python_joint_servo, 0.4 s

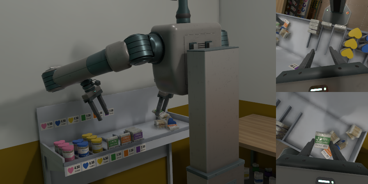R joints 81 52 -114 125 -136 60 67, 538 -239 119, 35 10 -93, 36 -93 4, 65. L joints 69 37 -81 91 -87 77 -105, 599 135 161, -17 -33 -93, -44 87 -23, 66. Torso joints 921. Base. Camera -991 999 630, 80 -56 -19, -58 -81 -5
right.servo_j([1.415, 0.910, -1.991, 2.180, -2.374, 1.054, 1.163])
right.gripper.move(0.065)
left.servo_j([1.210, 0.642, -1.412, 1.585, -1.515, 1.352, -1.829])
left.gripper.move(0.066)
torso.move(0.921)
base.move(0.000, 0.000, 0.000)

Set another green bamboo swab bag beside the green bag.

right.servo_j([1.489, 0.709, -2.036, 2.128, -2.421, 0.929, 0.834])
right.gripper.move(0.063)
left.servo_j([1.140, 0.520, -1.288, 1.468, -1.291, 1.230, -1.549])
left.gripper.move(0.086)
